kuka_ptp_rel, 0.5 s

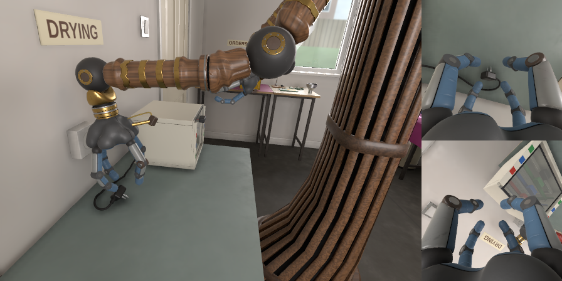R joints 34 45 -138 121 -36 -100 10, 473 39 274, 90 12 -41, -13 99 -1, 60, tips 0 -40 179, 40 0 179, 0 40 179, -40 0 178. L joints 51 32 -50 63 24 -96 -21, 618 484 83, -20 -2 -98, -95 24 19, 74, tips 0 47 179, 46 0 179, 0 -47 179, -46 0 179. Torso joints 625. Base. Camera 267 992 450, 20 -90 -39, -97 -24 6

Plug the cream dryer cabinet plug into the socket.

R: PTP_REL {A1 0.00, A2 -0.02, A3 -0.11, A4 0.08, A5 -0.11, A6 -0.13, A7 0.01}
R: GRIP(59.6)
L: PTP_REL {A1 -6.39, A2 4.21, A3 2.25, A4 -13.72, A5 2.95, A6 7.52, A7 -0.42}
